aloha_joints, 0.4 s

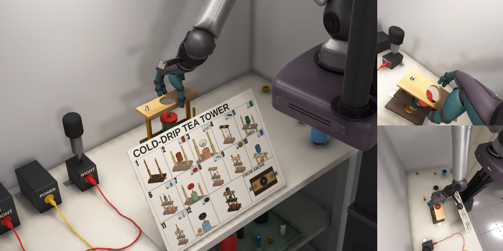R joints 15 64 41 114 48 -48 -52, 511 136 254, 0 1 -100, 100 -9 0, 70, tips 15 3 124, 24 89 125, 7 89 125, -10 41 60, -22 40 55. Torso joints 936. Base. Camera -546 1045 1170, 60 -55 -59, -70 -71 -5
[0.254, 1.124, 0.709, 1.989, 0.834, -0.841, -0.910, 0.73, 0.015, 0.003, 0.124, 0.024, 0.089, 0.125, 0.007, 0.089, 0.125, -0.010, 0.041, 0.060, -0.022, 0.040, 0.055, 0.936, 0.000, 0.000, 0.000]

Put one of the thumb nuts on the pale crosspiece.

[0.262, 1.080, 0.721, 2.006, 0.872, -0.826, -0.929, 0.70, 0.016, 0.005, 0.124, 0.024, 0.088, 0.125, 0.006, 0.088, 0.125, -0.010, 0.040, 0.066, -0.021, 0.039, 0.058, 0.936, 0.000, 0.000, 0.000]
